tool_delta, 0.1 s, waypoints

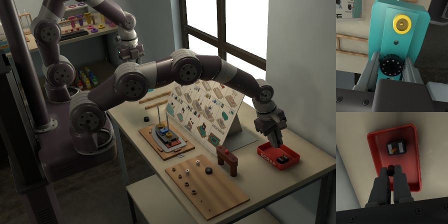R 305 776 1050, 28 96 5, -85 27 -45, 12. L -204 623 1406, 0 100 0, -89 0 -46, 42. Base. Camera 1664, -5 51 86, 100 10 0

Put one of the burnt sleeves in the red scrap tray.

R500501504501500500489 L500500500501500499490 B500501500
